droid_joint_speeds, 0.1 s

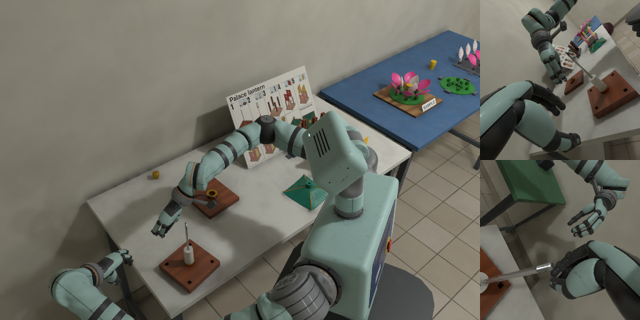R joints 96 30 -75 89 88 -55 17, 527 115 175, 28 2 -96, 20 98 8, 1, tips 12 38 102, 18 51 105, 3 52 104. L joints 51 46 -1 71 144 -124 -22, 544 283 179, 2 -34 -94, -6 94 -34, 40, tips 13 -13 104, 18 -65 105, 4 -66 105. Torso joints 218. Base. Camera -27 749 1167, 34 -68 -66, -89 -46 2

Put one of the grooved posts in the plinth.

[-0.03, 0.36, -0.02, 0.36, -0.06, -0.12, 0.48, 0.64, -0.001, -0.019, -0.004, 0.000, 0.015, 0.002, -0.008, 0.014, -0.006, 0.00, 0.00, 0.00, 0.00, 0.00, 0.00, 0.00, 0.51, 0.000, 0.000, 0.000, 0.000, 0.000, 0.000, 0.000, 0.000, 0.000, 0.000, 0.000, 0.000, 0.00]
